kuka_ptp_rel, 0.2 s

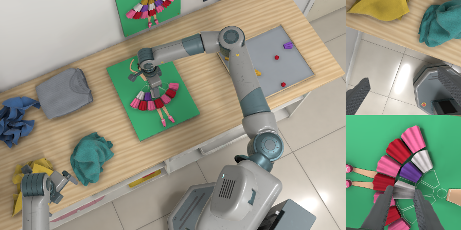R joints 96 44 -104 94 -79 82 -15, 615 -274 865, -12 6 -99, 88 -46 -14, 40. L joints 124 52 -104 102 -68 98 -131, 560 323 1104, 0 0 -100, 0 -100 0, 128. Torso joints 639. Base. Camera 118 228 2479, 21 -27 -94, -81 -59 -1

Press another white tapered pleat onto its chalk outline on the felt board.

R: PTP_REL {A1 -0.51, A2 0.05, A3 -0.15, A4 -0.07, A5 -0.38, A6 -0.46, A7 -0.12}
R: GRIP(33.6)
